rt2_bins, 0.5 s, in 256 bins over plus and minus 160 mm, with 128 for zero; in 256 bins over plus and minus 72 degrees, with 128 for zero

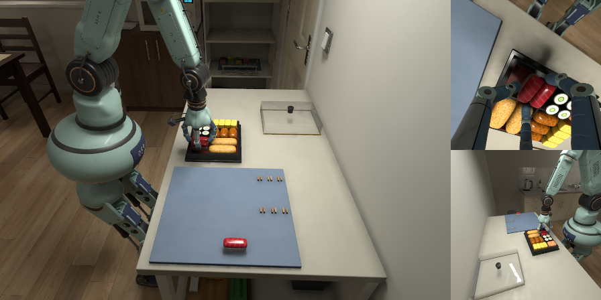R 307 -43 50, -1 3 -100, 2 100 3, 54, tips 0 -18 147, 40 23 147, -35 21 147. Base. Camera 424 -834 641, -2 79 -62, 100 3 0

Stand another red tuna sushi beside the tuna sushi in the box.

0 131 120 144 128 128 128 155 128 128 128 128 128 128 129 128 128 128 128 128
